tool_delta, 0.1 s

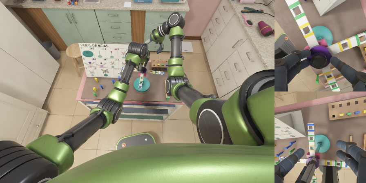R 107 597 617, -14 99 6, 99 15 -8, 65, tips 0 -42 145, 12 41 147, -12 41 147. L 40 674 521, 0 100 0, 61 0 79, 40, tips 0 29 145, 12 -28 147, -12 -28 146. Base. Camera 934, 0 90 44, 100 0 0

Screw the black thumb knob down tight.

R500500500500500500501t500499500i500501500m500501500 L499499501500500502494t500496500i500505500m500504500 B500500500
